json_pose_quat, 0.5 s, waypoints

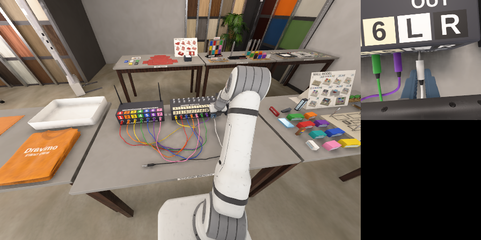R 653 -196 899, 31 1 -95, 1 -100 -1, 13. Base. Camera 6 139 1491, 73 -10 -68, -13 -99 0
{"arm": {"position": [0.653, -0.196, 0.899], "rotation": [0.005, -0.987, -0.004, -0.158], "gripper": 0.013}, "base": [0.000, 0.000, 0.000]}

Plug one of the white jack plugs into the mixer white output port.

{"arm": {"position": [0.681, -0.197, 0.898], "rotation": [-0.001, -0.987, 0.000, -0.162], "gripper": 0.000}}
